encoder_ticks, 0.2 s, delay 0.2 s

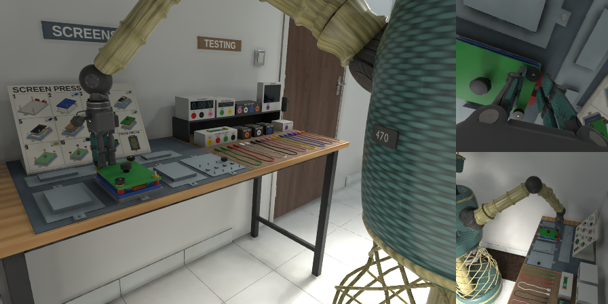R joints 132 28 1 93 -31 -40 -33, 768 -464 64, 0 0 -100, 60 -80 0, 31. Torso joints 622. Base. Camera 487 412 349, -10 -95 -29, -99 10 3
3548,2371,2064,3104,1694,1590,1671,31,622,0,0,2048

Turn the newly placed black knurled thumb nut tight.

3520,2344,2092,3065,1710,1573,1684,30,621,0,0,2048
